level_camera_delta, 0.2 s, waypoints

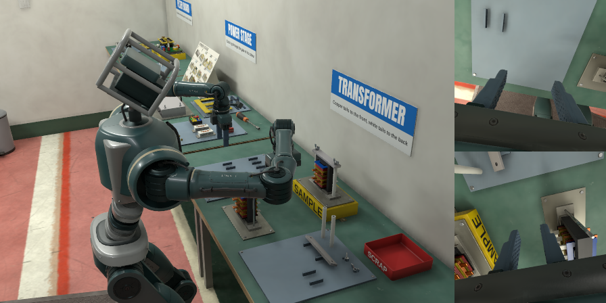R 159 798 1392, 0 100 0, -94 0 -35, 31. L -46 780 1744, 0 100 0, 34 0 -94, 67. Base. Camera 1776, -2 43 90, 100 4 0

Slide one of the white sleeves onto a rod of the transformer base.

R550501476500499500500 L500500500500499500500 B500500500
